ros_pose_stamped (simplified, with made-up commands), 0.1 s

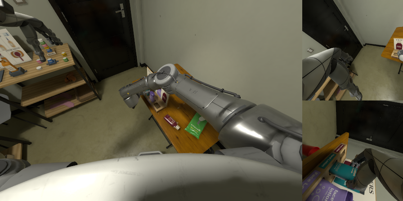R 681 -6 102, 42 -81 -40, 89 46 0, 44, tips 13 19 134, 25 79 136, 7 80 135, -11 80 132. L 565 386 529, 0 0 -100, -100 0 0, 104, tips 9 10 133, 25 -112 135, 6 -113 135, -11 -113 131. Base. Camera 126 -2 768, 54 -4 -84, -7 -100 0
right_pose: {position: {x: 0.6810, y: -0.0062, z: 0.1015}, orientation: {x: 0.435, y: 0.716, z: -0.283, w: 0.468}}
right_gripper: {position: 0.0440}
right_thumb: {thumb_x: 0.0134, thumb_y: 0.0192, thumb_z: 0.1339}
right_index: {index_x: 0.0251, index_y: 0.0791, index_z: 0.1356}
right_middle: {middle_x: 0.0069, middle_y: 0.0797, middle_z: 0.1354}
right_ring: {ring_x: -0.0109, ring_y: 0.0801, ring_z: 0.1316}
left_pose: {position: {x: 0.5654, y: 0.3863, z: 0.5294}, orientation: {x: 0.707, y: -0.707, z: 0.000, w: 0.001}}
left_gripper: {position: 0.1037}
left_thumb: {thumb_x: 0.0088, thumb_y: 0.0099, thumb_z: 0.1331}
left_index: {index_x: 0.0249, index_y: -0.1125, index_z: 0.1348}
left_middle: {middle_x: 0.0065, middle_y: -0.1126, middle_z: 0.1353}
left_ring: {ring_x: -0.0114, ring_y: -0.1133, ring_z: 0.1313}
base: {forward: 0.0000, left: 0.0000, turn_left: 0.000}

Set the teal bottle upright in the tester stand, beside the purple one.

right_pose: {position: {x: 0.6813, y: -0.0063, z: 0.0956}, orientation: {x: 0.431, y: 0.717, z: -0.282, w: 0.469}}
right_gripper: {position: 0.0294}
right_thumb: {thumb_x: 0.0165, thumb_y: 0.0503, thumb_z: 0.1258}
right_index: {index_x: 0.0233, index_y: 0.0607, index_z: 0.1314}
right_middle: {middle_x: 0.0064, middle_y: 0.0692, middle_z: 0.1324}
right_ring: {ring_x: -0.0110, ring_y: 0.0768, ring_z: 0.1309}
left_pose: {position: {x: 0.5651, y: 0.3863, z: 0.5296}, orientation: {x: 0.707, y: -0.707, z: -0.001, w: 0.001}}
base: {forward: 0.0001, left: 0.0000, turn_left: 0.000}
